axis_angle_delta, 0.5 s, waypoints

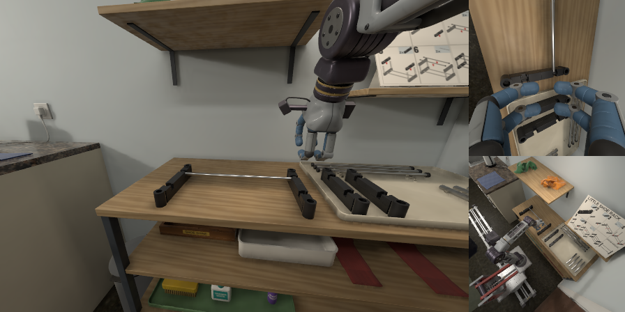R 739 62 158, 48 1 -88, 88 -1 48, 20, tips 18 -18 130, 18 18 131, -18 18 130, -18 -17 130. Base. Head 7 18. Camera 327 201 271, 94 11 -31, 12 -99 0

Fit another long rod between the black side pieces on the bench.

position: 2.8 -19.3 -2.0; rotation: -0.23 -0.97 -0.05 2.2; gripper: 1.9; thumb: 0.0 0.1 0.0; index: 0.0 0.0 0.0; middle: 0.0 0.0 0.0; ring: 0.0 0.0 0.0
base: 0.0 0.0 0.0
head: -0.2 0.0
